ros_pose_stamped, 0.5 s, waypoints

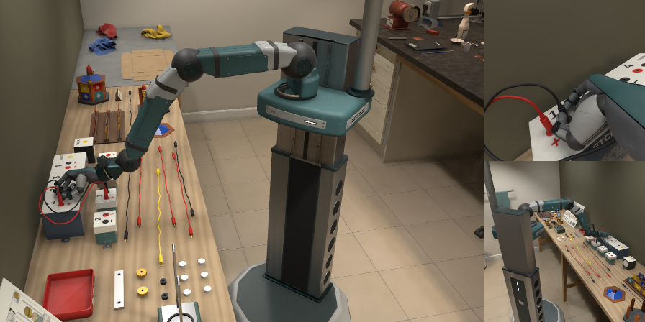R 655 -474 108, 89 -2 -46, -1 -100 1, 0, tips 20 36 105, 19 56 109, 6 46 62. Base. Camera 1354 645 947, -72 -47 -50, -55 83 1
pose: {position: {x: 0.6547, y: -0.4741, z: 0.1083}, orientation: {x: 0.855, y: -0.002, z: 0.518, w: 0.009}}
gripper: {position: 0.0000}
thumb: {thumb_x: 0.0202, thumb_y: 0.0359, thumb_z: 0.1051}
index: {index_x: 0.0188, index_y: 0.0556, index_z: 0.1093}
middle: {middle_x: 0.0064, middle_y: 0.0456, middle_z: 0.0623}
base: {forward: 0.0000, left: 0.0000, turn_left: 0.000}

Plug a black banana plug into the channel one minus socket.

pose: {position: {x: 0.6502, y: -0.4735, z: 0.1130}, orientation: {x: 0.858, y: -0.006, z: 0.514, w: 0.004}}
gripper: {position: 0.0110}
thumb: {thumb_x: 0.0191, thumb_y: 0.0265, thumb_z: 0.1067}
index: {index_x: 0.0175, index_y: 0.0670, index_z: 0.1080}
middle: {middle_x: 0.0064, middle_y: 0.0446, middle_z: 0.0642}
